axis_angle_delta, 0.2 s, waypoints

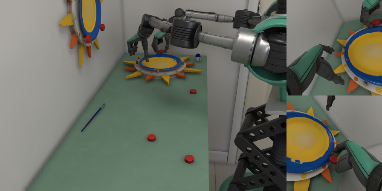R 679 -317 58, 0 -1 -100, 81 59 0, 25, tips 16 26 124, 24 65 125, 6 67 124, -10 43 56, -22 42 50. L 689 -80 103, 1 -1 -100, -92 40 -2, 96, tips 15 12 123, 24 -106 124, 6 -106 125, -9 -40 66, -21 -39 60. Base. Camera 18 1131 603, 42 -78 -46, -89 -46 -3

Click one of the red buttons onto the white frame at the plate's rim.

right position: 0.1 0.0 0.4; gripper: 3.5; thumb: 0.0 -0.7 0.0; index: 0.0 0.8 0.0; middle: 0.0 0.7 0.0; ring: 0.0 -0.1 0.2; little: 0.0 -0.1 0.1
left thumb: 0.0 0.0 0.0; index: 0.0 0.0 0.1; middle: 0.0 0.0 0.0; ring: 0.0 0.0 0.0; little: 0.0 0.0 0.0
base: 0.0 0.0 0.0
